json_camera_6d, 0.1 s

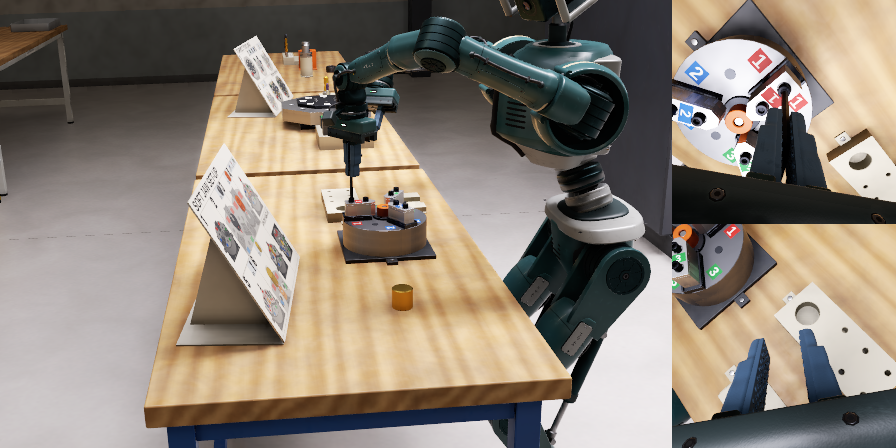R 78 -227 2198, -24 92 -30, -91 -10 41, 26. L 36 -118 1937, 2 95 32, -66 -23 71, 6. Base. Camera 692, -2 -95 -32
{"right": {"position": [0.078, -0.227, 2.198], "rotation": [-0.346, -0.367, -0.863, -0.907, -0.105, 0.408], "gripper": 0.026}, "left": {"position": [0.036, -0.118, 1.937], "rotation": [-0.749, 0.222, -0.625, -0.663, -0.225, 0.714], "gripper": 0.006}, "base": [0.000, 0.000, 0.000]}

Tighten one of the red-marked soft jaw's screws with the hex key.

{"right": {"position": [0.078, -0.227, 2.198], "rotation": [-0.347, -0.366, -0.863, -0.907, -0.105, 0.408], "gripper": 0.026}, "left": {"position": [0.038, -0.117, 1.936], "rotation": [-0.976, 0.094, -0.199, -0.218, -0.311, 0.925], "gripper": 0.000}, "base": [0.000, 0.000, 0.000]}
